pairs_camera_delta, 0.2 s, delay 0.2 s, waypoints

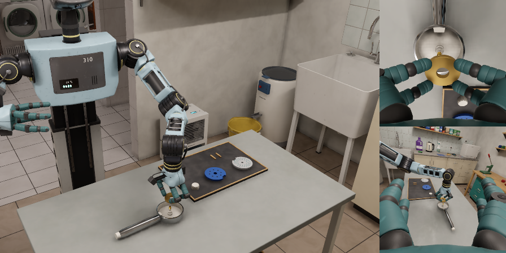R -423 -30 1133, 96 -4 29, 28 31 -91, 112, tips 19 -66 131, 19 66 131, -19 66 131, -19 -66 131. L -61 252 1345, -4 87 49, -59 -41 70, 26, tips 19 21 109, 19 -21 110, -19 -22 110, -19 22 109. Base. Camera 932, 3 -88 -48

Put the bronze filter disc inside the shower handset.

R: position x=+0 y=+0 z=+0 rotation rx=-0.1 ry=+0.0 rz=+0.0 | L: position x=-6 y=+8 z=-8 rotation rx=-0.4 ry=+0.2 rz=-0.2 grip=-14 thumb thumb_x=+0 thumb_y=-8 thumb_z=-4 index index_x=+0 index_y=+12 index_z=-7 middle middle_x=+0 middle_y=+12 middle_z=-7 ring ring_x=+0 ring_y=-11 ring_z=-6 | base forward=+0 left=+0 turn_left=+0.0
